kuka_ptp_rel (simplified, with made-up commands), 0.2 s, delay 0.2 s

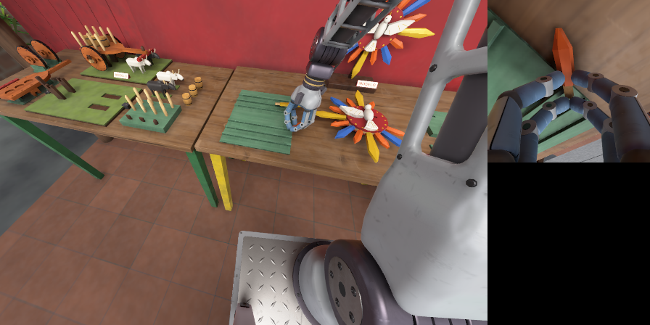R joints -3 28 111 9 48 134, 784 52 871, -12 11 -99, -74 -67 1, 7, tips 18 -12 145, 18 11 145, -18 7 144, -18 -6 145. Torso joints 339. Base. Camera 306 197 1299, 56 6 -83, 10 -100 0

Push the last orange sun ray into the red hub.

GRIP(10.3)
SET_thumb({thumb_x 0.0, thumb_y -1.4, thumb_z -0.5})
SET_index({index_x 0.0, index_y 0.9, index_z -0.3})
SET_ring({ring_x 0.0, ring_y -0.9, ring_z -0.2})
